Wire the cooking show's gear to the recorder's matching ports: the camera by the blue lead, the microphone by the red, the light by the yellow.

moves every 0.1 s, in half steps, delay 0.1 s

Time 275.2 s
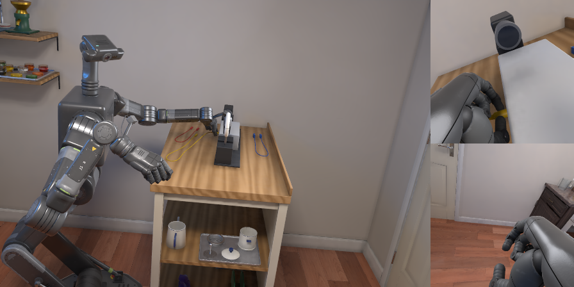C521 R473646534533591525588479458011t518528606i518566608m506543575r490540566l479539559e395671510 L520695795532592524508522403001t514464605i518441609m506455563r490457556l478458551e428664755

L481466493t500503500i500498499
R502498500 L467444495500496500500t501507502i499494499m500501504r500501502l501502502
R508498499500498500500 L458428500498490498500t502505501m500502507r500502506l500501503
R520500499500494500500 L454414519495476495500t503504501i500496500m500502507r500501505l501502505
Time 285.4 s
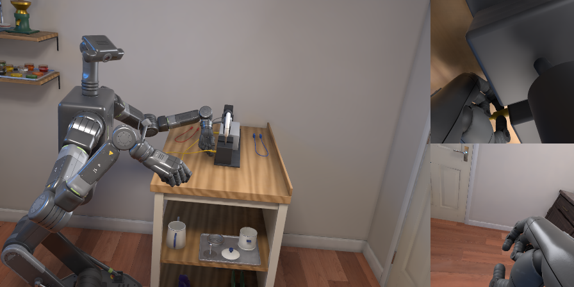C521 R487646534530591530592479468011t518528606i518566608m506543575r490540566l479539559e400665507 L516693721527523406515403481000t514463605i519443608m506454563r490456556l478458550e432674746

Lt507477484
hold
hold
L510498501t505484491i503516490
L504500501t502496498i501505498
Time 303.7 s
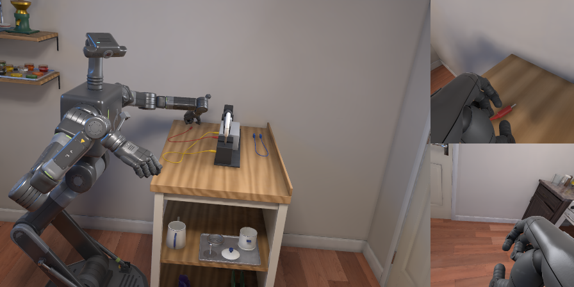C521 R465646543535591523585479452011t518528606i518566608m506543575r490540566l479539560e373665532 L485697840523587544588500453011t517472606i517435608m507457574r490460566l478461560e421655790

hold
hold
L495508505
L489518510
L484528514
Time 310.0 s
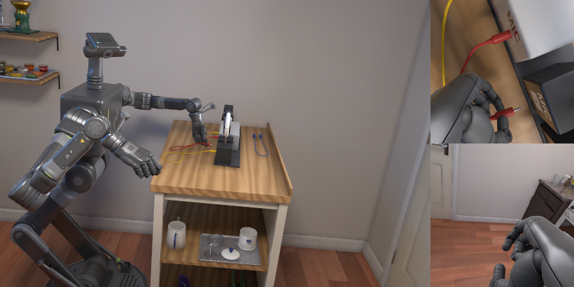C521 R465646543535591524585479452011t518528606i518566608m506543575r490540566l479539560e373665532 L509695748537562430497426433001t517465606i518444608m507454562r490457555l477458550e418657790

L520496499500492500500
L518500499
L516500500
L514500498
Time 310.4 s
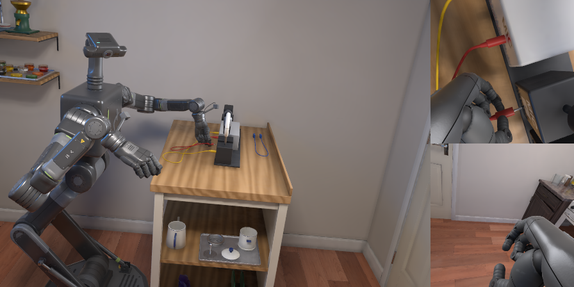C521 R465646543535591524585479452011t518528606i518566608m506543575r490540566l479539560e373665532 L513695748540562432500426432001t517465606i518444608m507454562r490457555l477458550e421660789

L512498500
L510500501
L508500501
Lt503484492i503515491r500500501l501500501
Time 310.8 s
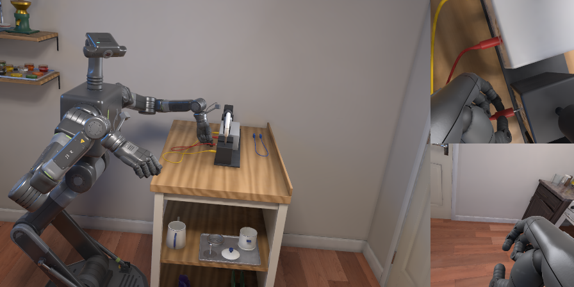C521 R464646543535591524585479452011t518528606i518566608m506543575r490540566l479539560e373665532 L514695748540562432500426432001t516465606i518444608m507454562r490457555l477458550e422661788

Lt504482490i504517489
Lt504479487i504519486
Lt505477485i505521484
L508500499500498502500t506474482i506524481
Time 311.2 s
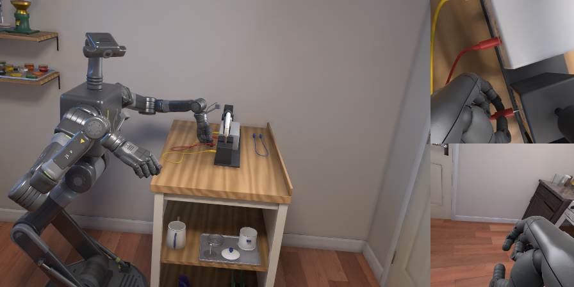C521 R464646543535591524585479452011t518528606i518566608m506543575r490540566l479539560e373665532 L515695748540562432500426432000t516464606i518444608m507454562r490457556l478458551e422661788

L512500498501496504500
L518498497499494506500
L520498497499494506500
L520498497501494508500
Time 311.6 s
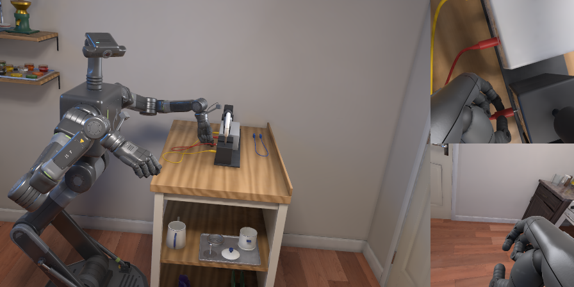C521 R464646543535591524585479452011t518528606i518566608m506543575r490540566l479539560e373665532 L516695747540563433504426433000t515464606i518444608m507454562r490457556l478458551e426662786

L522498499501492506500
L526498498499492506500
L528498498499492506500
L528496498
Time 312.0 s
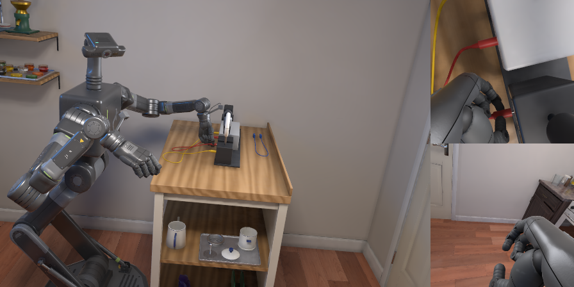C521 R464646543535591524585479452011t518528606i518566608m506543575r490540566l479539560e374665531 L517694747540565436512427433000t513463606i518443608m507454562r490457556l478458551e430663783

L522498497500498502500
hold
hold
hold
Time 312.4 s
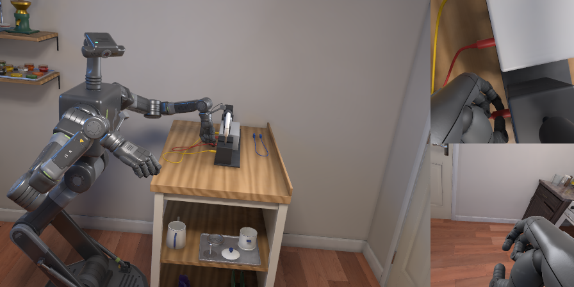C521 R464646543535591524585479452011t518528606i518566608m506543575r490540566l479539560e374664531 L518694747539567437514427433000t512463605i518443608m507454562r490457556l478458551e431663782

Rt500502499i500499499m500500499l500500499 L512500500t505487493i503514492
Rt500504499i500496499m500500498r500501498l500500498 L506500499t501500500i500501500
Rt500501500i500499500m500500499r500501500l500500499 L504500499t500501500i500499500
Rt500503499i500497499m500500499r500500499l500500499 L502498500t500502500i500499500
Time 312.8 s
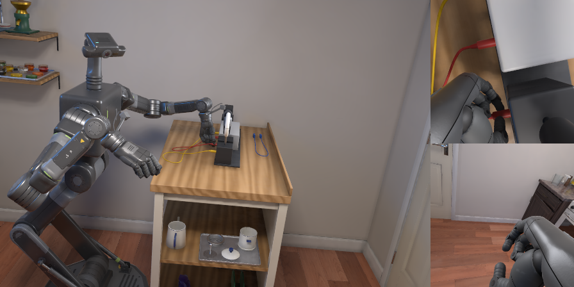C521 R465646543535591523585479452008t518531606i518563607m506543573r490541565l479539559e374664531 L518694747540566437514427433001t512464605i518442609m507454562r490457556l478458551e430663783

Rt500499501i500501501m500500501r500500502l500500501 L491488509t501502500i500498500
L478474517500502500500t501503500i500498500
R498502500505506505500t500498501r500500501 L465462509504510499500t502507502i499492499m500501504r500502503l500501503
R496508501510516511500 L460462488508518499500t503505501i499494499m500501506r500501503
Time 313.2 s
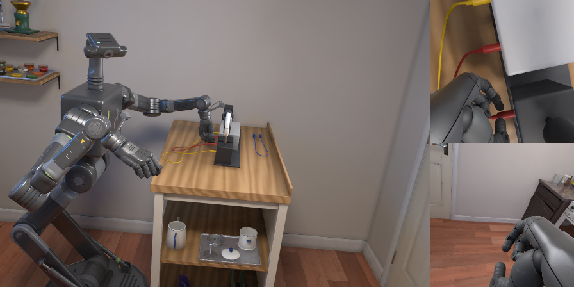C521 R465647543534591524585481450009t518530607i518564608m506543574r490540566l478539559e374664531 L514690749538567436512428432007t513468606i518438608m507455563r490457557l478459551e427660786

R496514499515526518500 L467472442512530498500t504503500r500502506l501502506
R495518497520532523500 L477486400516542498500t503500500m500500506r500500504l501501503
R495522495524536525500 L484494377518548495500t502500500i500501500m499500505r500501503l500500503e553518464
R495522495527538522500 L486494375519548493500m499501505r500500502l500500502e558518457
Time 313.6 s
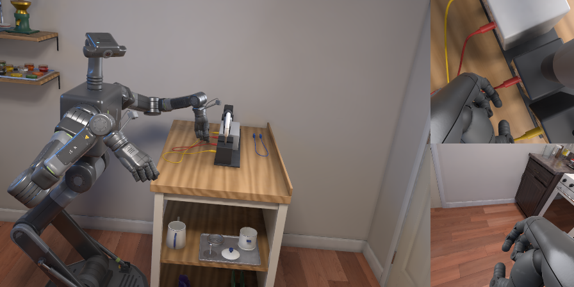C521 R463650542527592530574501432009t518530607i518564608m506543574r490540566l478539559e375659529 L508686732523573435491436424011t517471606i517434608m506456571r490459562l478460556e432661783

R493522497529540522500 L484494373517548491500m500501503r500500502e563520448
R493522497529538520500 L484494375515546490500r500500502e563516446
R493522497531538518500 L484494375514548488500m500500501r500500502l501500501e564498450
R492520499530538514500 L485492379514548488500l501500501e563496446
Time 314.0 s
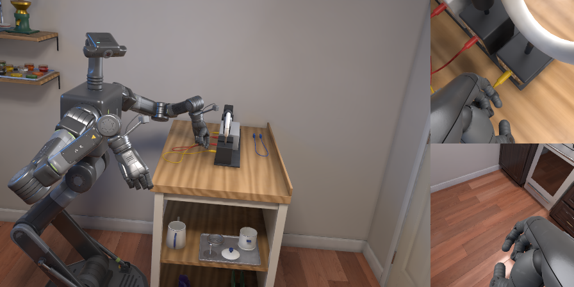C521 R461655542524587543550526418009t518530607i518564608m506543574r490540566l478539559e376655527 L504686705507580440460447425010t517471606i517435608m506457574r490459564l478460558e445663773

R492518499530536512500 L484494387512544486500r500501501e556502441
R494518501528534510500 L485496395508540487500r500501501l500501501
R496514501523528507500 L488496415506534489500
R496508501519520503500 L491496435503526492500
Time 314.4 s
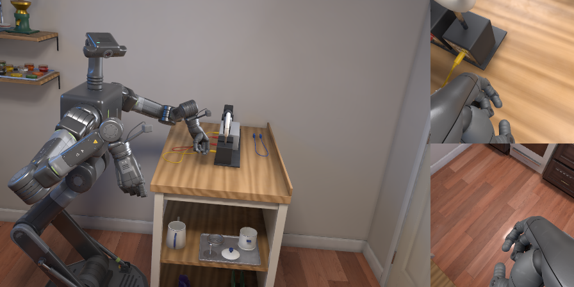C521 R460659542530579553527546415009t518530607i518564608m506543574r490540566l478539559e376656528 L500685684497584446435457437010t517471606i517435608m506457574r490460566l478461560e456664760

R496504503510512503500 L495496464501514494500
R498500502
hold
hold
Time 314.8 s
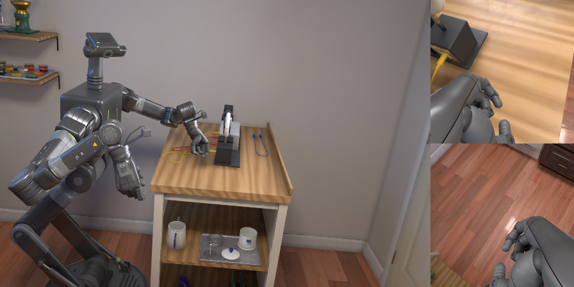C521 R460660542532577555522550416009t518530607i518564608m506543574r490540566l478539559e376656528 L500684679496585447430460441010t517471606i517435608m506457574r490460566l478461560e457665757

L500500502
R500498502
hold
R501496504
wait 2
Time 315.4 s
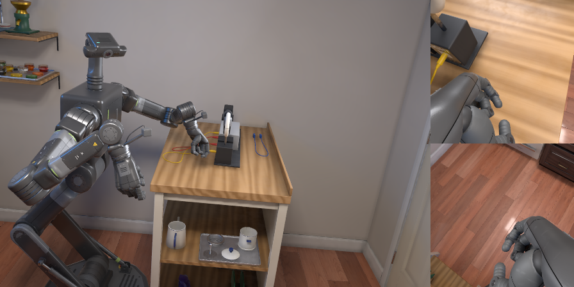C521 R460659542532577555522550416009t518530607i518564608m506543574r490540566l478539559e376656528 L500684679496584446431459441010t517471606i517435608m506457574r490460566l478461560e457665757

hold
R500492502 L500494502
R498480502e511500505 L500480502e494504487
R498462502500500498500e519494507 L500462502e488500475
R501448504e523482507 L500450502e488492471
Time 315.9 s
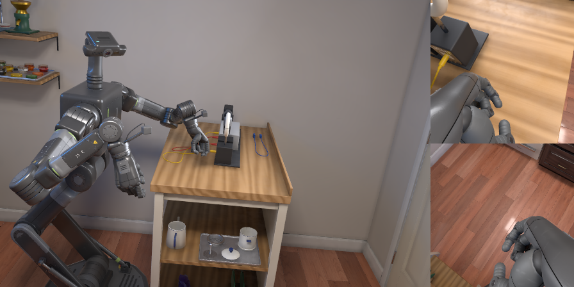C521 R460655542533577555523550416009t518530607i518564608m506543574r490540566l478539559e378656528 L500680679496584446430459441010t517471606i517435608m506457574r490460566l478461560e457665755

R500446502e523472505 L500448502e490488471
R502450502e519470503 L500452502e490484473
R502456502e515470506 L500456502e490484475
R500460502e515476508 L500462502e488488473
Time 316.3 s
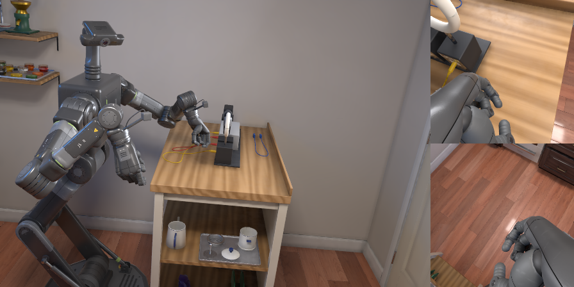C521 R460645542533577555523550416009t518530607i518564608m506543574r490540566l478539559e382649529 L500670679496584446431459441010t517471606i517435608m506457574r490460566l478461560e454662750

R500472502500500502500e512484510 L500474502e484496474
Re507494507 Le486508476
R501496504
hold
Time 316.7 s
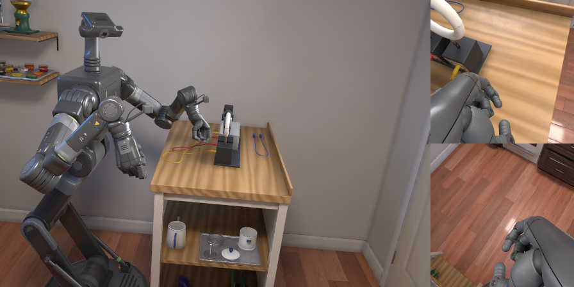C521 R460642542532577555522550417009t518530607i518564608m506543574r490540566l478539559e383648531 L500667679496584446431459441010t517471606i517435608m506457574r490460566l478461560e452662745

L500496502500502500500
hold
hold
B499502504
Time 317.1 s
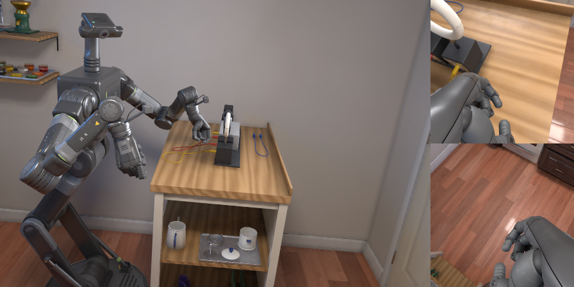C521 R460642542532577555522550416009t518530607i518564608m506543574r490540566l478539559e384647531 L500667679496584447430459441010t517471606i517435608m506457574r490460566l478461560e452662745

B498507513
L499498504 B496513524
B493518535
B491524545
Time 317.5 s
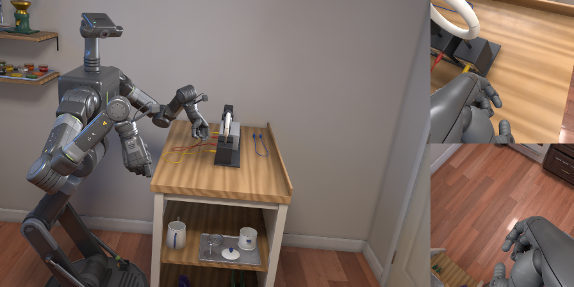C521 R467642552528577557528550418009t518530607i518564608m506543574r490540566l478539559e391647536 L497667691499585447434459437010t517471606i517435608m506457574r490460566l478461560e445662755

B489529555
B487533563
B485535569
B484538574
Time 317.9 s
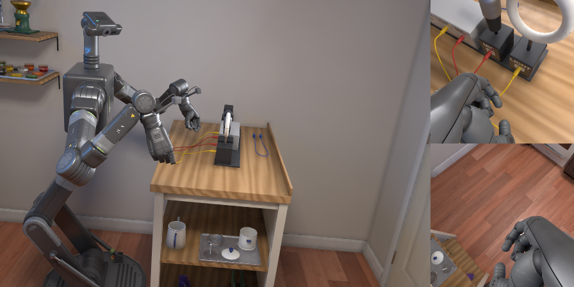C521 R480642583517577561543550425009t518530607i518564608m506543574r490540566l478539559e409647553 L484667726509584447447459426010t517471606i517435608m506457574r490460566l478461560e421662778

B484539576
B483540578
B483539577
B484538574
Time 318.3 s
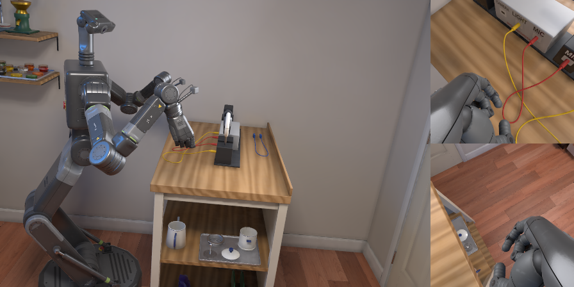C521 R489642625502577563559550437009t518530607i518564608m506543574r490540566l478539559e427647578 L459667764521584451466459415010t517471606i517435608m506457574r490460566l478461560e386662800

B485536571
B487533565
B489529557
B490526550
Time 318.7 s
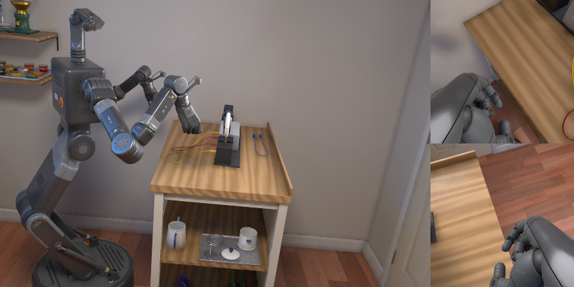C521 R488642661490577563570550450009t518530607i518564608m506543574r490540566l478539559e437647603 L432667791531584456484459410010t517471606i517435608m506457574r490460566l478461560e353662812

B492521540
B495515528
B497509517
B499503508
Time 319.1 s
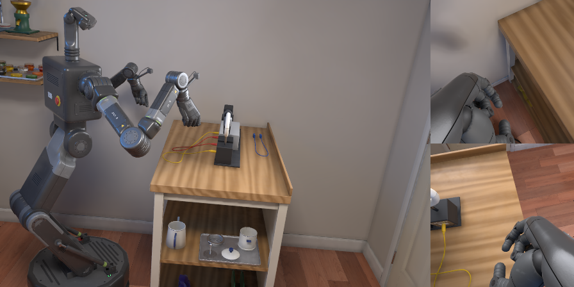C521 R485641678484577561575550457009t518530607i518564608m506543574r490540566l478539559e440647615 L416667802535584459492459409010t517471606i517435608m506457574r490460566l478461560e336662815

B502500507
B507500516
B512501529
B517501540
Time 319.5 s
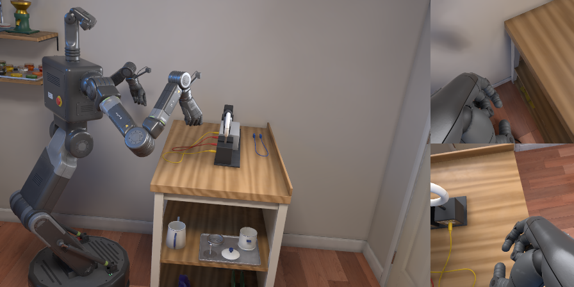C521 R489642685481577561577550461009t518530607i518564608m506543574r490540566l478539559e446647621 L414666806537585461497460409010t517471606i517435608m506457574r490460566l478461560e333662816

B521502550
B524502558
B527503565
B529503570
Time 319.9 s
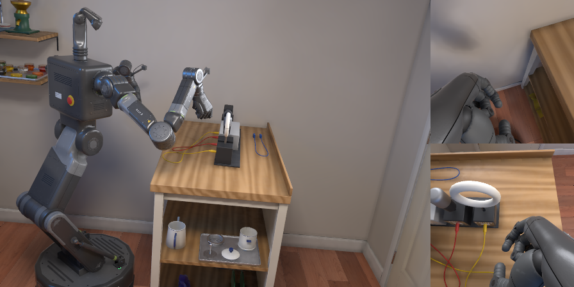C521 R498642717471577557583550474009t518530607i518564608m506543574r490540566l478539559e467647647 L403667824543584468512459410010t517471606i517435608m506457574r490460566l478461560e322662820

B531503575
B532503577
B532504577
B531504575
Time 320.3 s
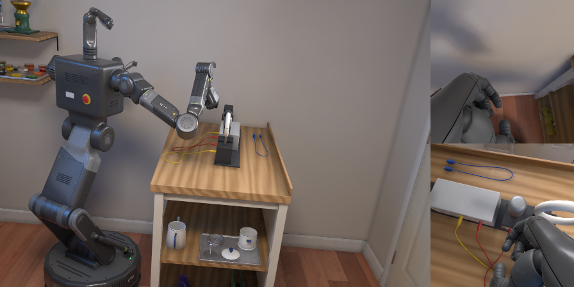C521 R501642762458577548586550494009t518530607i518564608m506543574r490540566l478539559e487647686 L385667844549584479533459415010t517471606i517435608m506457574r490460566l478461560e306662821

B530504573
B528503569
B525502562
B522502554
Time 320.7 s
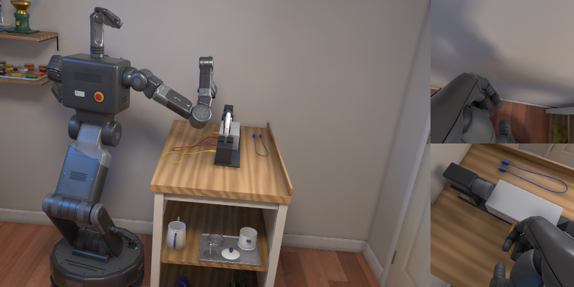C521 R494642803449577538586550512009t518530607i518564608m506543574r490540566l478539559e497647725 L363667858553584489550459424010t517471606i517435608m506457574r490460566l478461560e291662818

B518502544
B514501534
B510500523
B505500511
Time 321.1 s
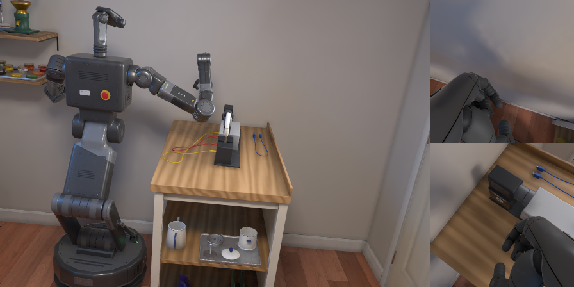C521 R488642823445577532584550522009t518530607i518564608m506543574r490540566l478539559e499647746 L351667864553584495558459430010t517471606i517435608m506457574r490460566l478461560e284662816

hold
hold
hold
hold
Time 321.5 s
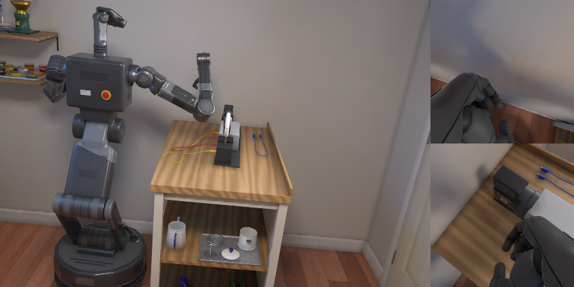C521 R487642823445577532584550522009t518530607i518564608m506543574r490540566l478539559e499647747 L351667863553584496559459430010t517471606i517435608m506457574r490460566l478461560e284662816

hold
R516506502500502500500e500498488
R536514501500504498500e502492473
R561520501502504498500e504484459
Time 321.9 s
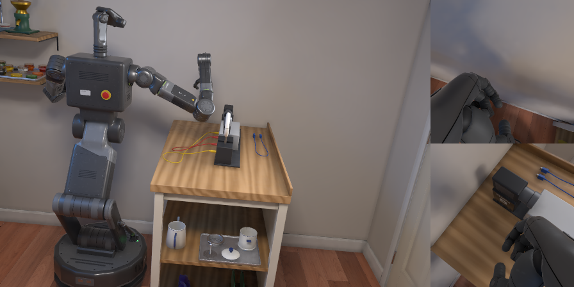C521 R491643824446577533584550521009t518530607i518564608m506543574r490540566l478539559e499647744 L351667864553584495559459430010t517471606i517435608m506457574r490460566l478461560e284662816

R577526501501506496500e506478455
R593532503501508496500e501486467
R604536505503510493500e498500484
R612540506503510493500e497504492
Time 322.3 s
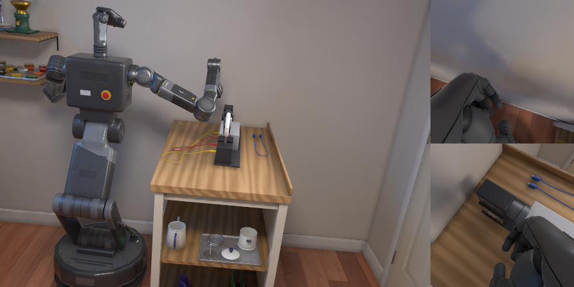C521 R510650824449578536586548518009t517530607i518564608m506543574r490540566l478539559e499644738 L351667863553584496559459430010t517471606i517435608m506457574r490460566l478461560e284662816

R612544506503510493500e500500498
R610548504503510490500
R604554505502508488500
R600562508502508484500e498510512
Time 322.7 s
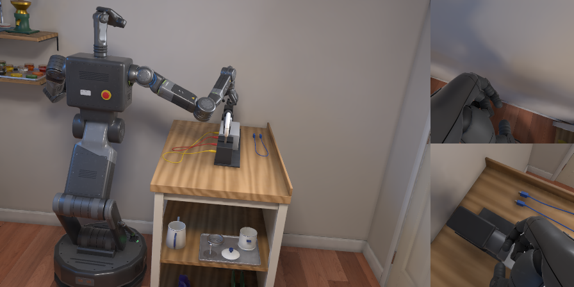C521 R534661826456580540590543513009t518530607i518564608m506543574r490540566l478539559e500643738 L351667863553584496559459430010t517471606i517435608m506457574r490460566l478461560e284662816

R596568508503508479500e498512514
R590574509505506477500e495512511
R584578510504506475500
R580582511504506471500
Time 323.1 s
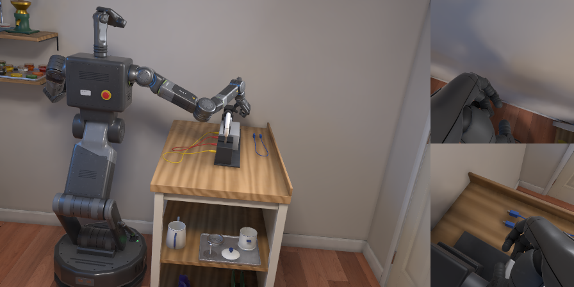C521 R554676827470585544595529510009t518530607i518564608m506543574r490540566l478539559e499645741 L351667864553584496559459430010t517471606i517435608m506457574r490460566l478461560e284662816

R576582511504504471500
R564570511503504475500
R552556509503504479500
R537542507502504484500
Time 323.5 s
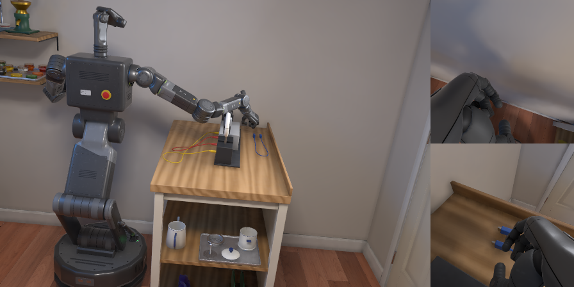C521 R569691829485588545599512508009t517530607i518564608m506543574r490540566l478539559e498649746 L351667864553584496559459430010t517471606i517435608m506457574r490460566l478461560e284662816

R525528506502502488500
R513512504
hold
hold
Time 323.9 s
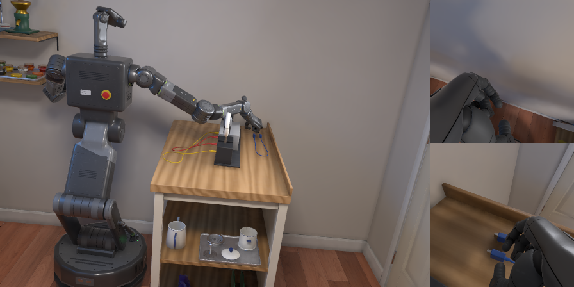C521 R573696830490588546599507508009t517530607i518564608m506543574r490540566l478539559e497650749 L351667864553584495559459430010t517471606i517435608m506457574r490460566l478461560e284662816

hold
R503506495
R509514493
R514522488
R516526488
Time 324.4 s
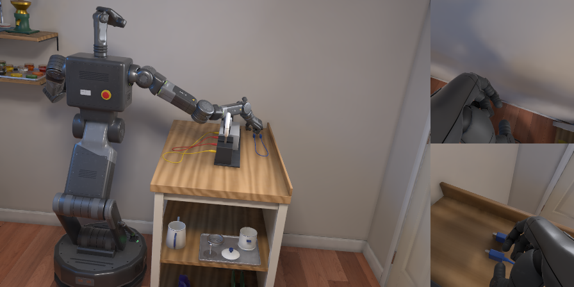C521 R575698829490588546599507508009t518530607i518564608m506543574r490540566l478539559e497651750 L351667864553584495559459430010t517471606i517435608m506457574r490460566l478461560e284662816

R513532490
R507534495
R501524508500502498500
R499510520
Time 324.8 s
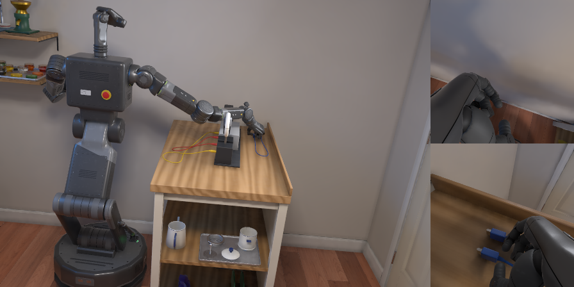C521 R578705827490588546599507507009t517530607i518564608m506543574r490540566l478539559e496652754 L351667864553584495559459430010t517471606i517435608m506457574r490460566l478461560e284662816

R495506521
R496506513
hold
R498498500
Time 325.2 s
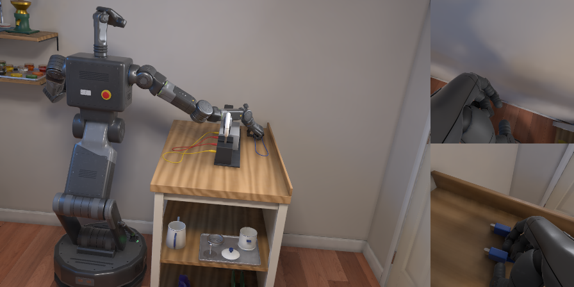C521 R577707831491588546600506507009t517530607i518564608m506543574r490540566l478539559e495653758 L351667864553584495559459430010t517471606i517435608m506457574r490460566l478461560e284662816

hold
hold
Rm500501501
hold
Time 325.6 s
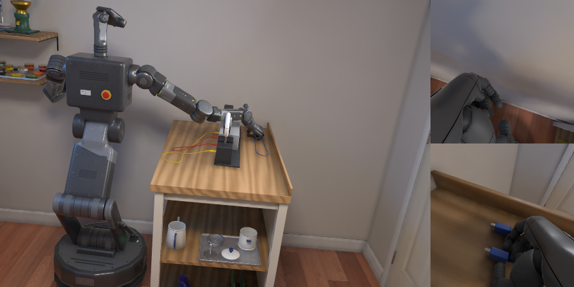C521 R577707831491588546600506507009t517530607i518564608m506543574r490540566l478539559e495653758 L351667864553584495559459430010t517471606i517435608m506457574r490460566l478461560e284662816

R498496498
hold
hold
Rt500502500i500498500
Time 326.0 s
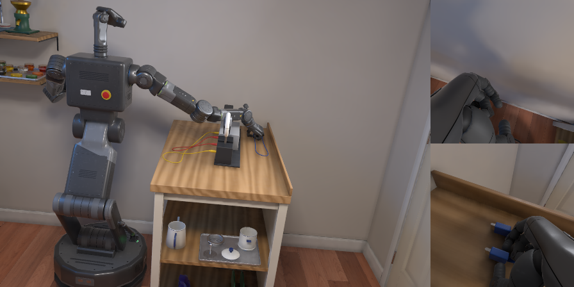C521 R577707831491588546600506507010t517530607i518565608m506544574r490540566l478539559e495653758 L351667864553584495559459430010t517471606i517435608m506457574r490460566l478461560e284662816

Rt500505500i500495500
Ri500495500
Ri501495500
Ri501495500
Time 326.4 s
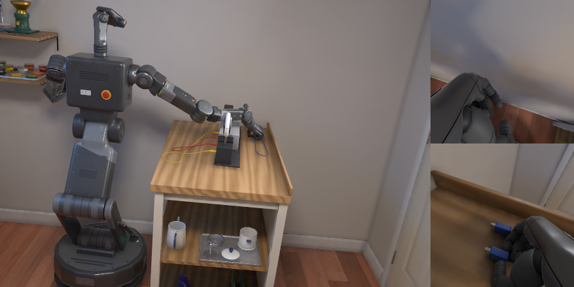C521 R577707831491588546600506507003t518534607i518560608m506544574r490540566l478539559e495653758 L351667864553584495559459430010t517471606i517435608m506457574r490460566l478461560e284662816

Ri501494500
Rt501505496i501493495m500499499r500500499l501500499
Rt502515490i503485489m500500497r500500497l501500497
Rt504526483i506476481
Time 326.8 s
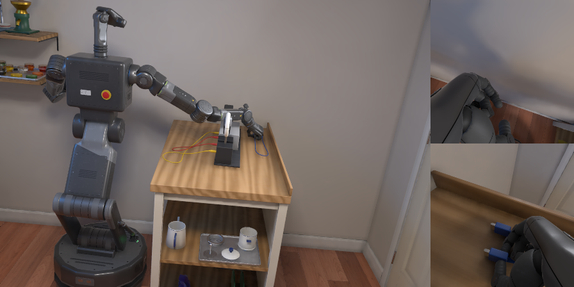C521 R577707831491588546600506507001t518534606i519557608m506544573r490540565l479539558e495653758 L351667864553584495559459430010t517471606i517435608m506457574r490460566l478461560e284662816

R498486498m500500497r500500497
R498472498m500500497r500500497l500500498
R495452497500500502500t503525482m500500497l501500498
R491434495501500506500i506476480m500500497r500500497l501501498
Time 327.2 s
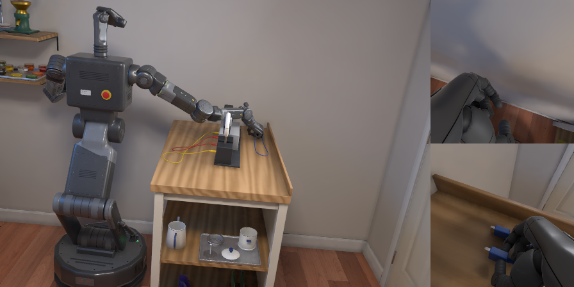C521 R577702831491588546600507507001t518535607i518557609m506544569r490540561l479539555e496651756 L351667864553584495559459430010t517471606i517435608m506457574r490460566l478461560e284662816

R479422483503502518500m500500497r500500497l500501498
R463414469505506534500
R449414457509508545500m500500497r500501497l500500498
R441414454510510553500
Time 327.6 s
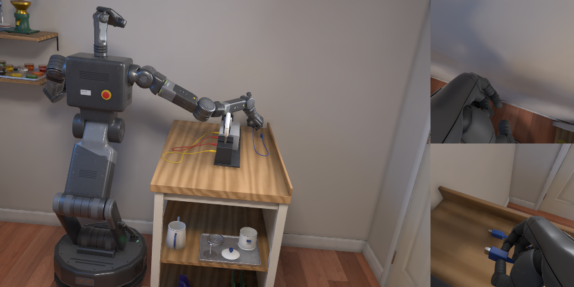C521 R571686826476583550596526503001t518535607i518557609m506544566r490540558l479540553e499646747 L351667864553584495559459430010t517471606i517435608m506457574r490460566l478461560e284662816

R436416451510512555500m500500497l500501498
R435418453510514555500
R427428458510520553500m500501498r499501499
R418438467511528549500e486526470
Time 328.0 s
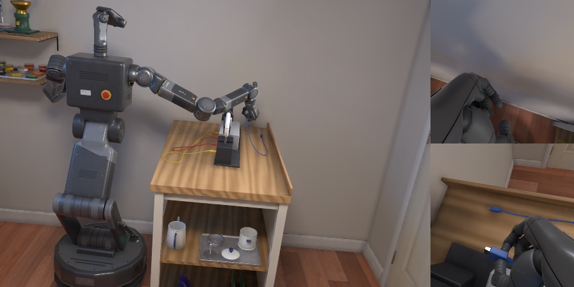C521 R557669817454565560580560496001t518535607i518557609m506544563r490541557l478541551e499645741 L351667863553584495559459430010t517471606i517435608m506457574r490460566l478461560e284662816

R412456476510536541500e473548466
R405472485509544533500r500502499l500501500e461564467
R405490498508550525500
R404502506507554517500
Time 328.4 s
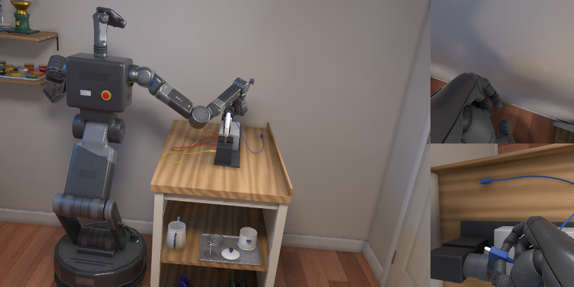C521 R539662814462550577560577480001t518535607i518557609m506545563r490543556l478542551e492657734 L351667863553584495559459430010t517471606i517435608m506457574r490460566l478461560e284662816

R403510512508554513500t503526481i506474479
R400514510508554513500
R397520499511550519500
R392526483516546524500e413570482
